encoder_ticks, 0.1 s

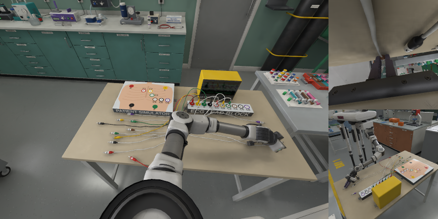R joints 20 70 98 86 137 29 -36, 453 -677 835, -4 -82 -57, 100 -3 -2, 11. Torso joints 676. Base. Camera 247 -17 1467, 66 -15 -74, -22 -98 0
2277,2850,3167,3024,3609,2383,1644,11,676,0,0,2048

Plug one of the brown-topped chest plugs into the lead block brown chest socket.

2281,2850,3169,3018,3603,2379,1647,0,676,0,0,2048
